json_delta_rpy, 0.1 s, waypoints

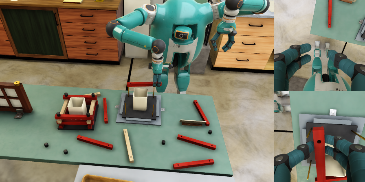R 465 -237 168, -1 1 -100, 100 -7 -1, 12, tips 0 -15 144, 12 14 146, -12 14 146. L 466 87 379, 0 0 -100, 0 -100 0, 30, tips 0 24 146, 12 -23 147, -12 -23 147. Base. Camera 1428 -452 945, -75 8 -65, 10 100 1

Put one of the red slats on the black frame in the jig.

{"right": {"position": {"x": -8.1, "y": -21.3, "z": -6.0}, "rotation": {"roll": -0.3, "pitch": 0.1, "yaw": -7.1}, "grip": 0.00, "thumb": {"thumb_x": 0.0, "thumb_y": 23.6, "thumb_z": -12.0}, "index": {"index_x": 0.0, "index_y": -21.4, "index_z": -9.9}, "middle": {"middle_x": 0.0, "middle_y": -20.0, "middle_z": -9.0}}, "left": {"position": {"x": -0.2, "y": 0.6, "z": 0.6}, "rotation": {"roll": 0.0, "pitch": 0.1, "yaw": 0.1}, "thumb": {"thumb_x": 0.0, "thumb_y": -0.6, "thumb_z": 0.4}, "index": {"index_x": 0.0, "index_y": 0.3, "index_z": 0.1}, "middle": {"middle_x": 0.0, "middle_y": 0.3, "middle_z": 0.1}}}
